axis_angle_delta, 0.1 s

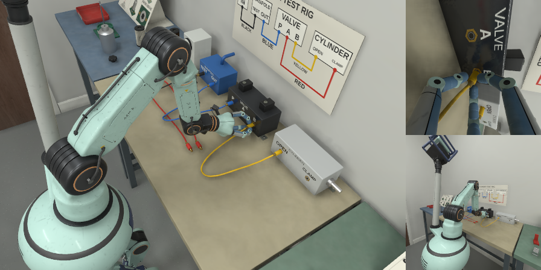R 594 118 49, 92 -9 -38, 26 -60 76, 20, tips 0 -20 147, 14 8 145, -15 9 146. Base. Camera 45 -589 924, 31 61 -73, 90 -43 2

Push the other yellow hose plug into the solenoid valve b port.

position: -0.4 0.0 -0.1; gripper: 2.3; thumb: 0.0 0.0 0.0; index: 0.2 0.1 0.1; middle: -0.2 0.0 0.1
base: 0.0 0.0 0.0
